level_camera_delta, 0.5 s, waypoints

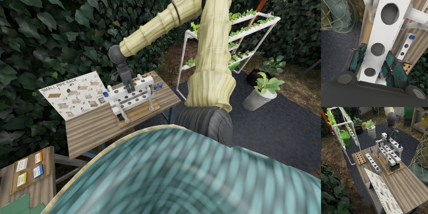R -218 534 526, 1 100 0, -52 0 86, 52. Base. Camera 853, 0 83 56, 100 1 0

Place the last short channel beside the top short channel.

R482458565500499500500 B500500500
